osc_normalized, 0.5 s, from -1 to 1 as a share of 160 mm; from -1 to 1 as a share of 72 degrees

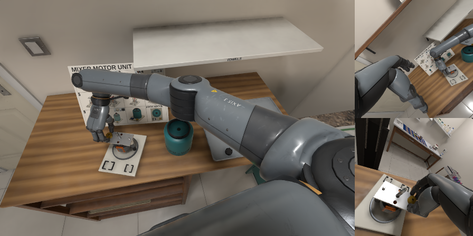R 526 128 1028, 0 0 -100, -79 62 0, 23, tips 17 27 123, 25 68 125, 6 64 124, -13 40 66. L 389 330 1486, 0 1 -100, -94 34 0, 96, tips 17 13 122, 29 -106 123, 6 -107 125, -18 -107 121. Base. Head -20 54. Camera 119 -23 1590, 56 -20 -80, -34 -94 0

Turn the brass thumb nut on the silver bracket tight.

[-0.002, 0.002, -0.007, -0.003, -0.004, -0.499, 0.95, 0.005, 0.016, -0.008, 0.000, -0.022, -0.003, 0.000, 0.011, -0.004, 0.000, 0.000, -0.006, 0.000, 0.000, 0.000, 0.000, 0.000, 0.000, -1.00, 0.000, 0.000, 0.000, 0.000, 0.000, 0.000, 0.000, 0.000, 0.000, 0.000, 0.000, 0.000, 0.000, 0.000, 0.000, 0.000, 0.000]
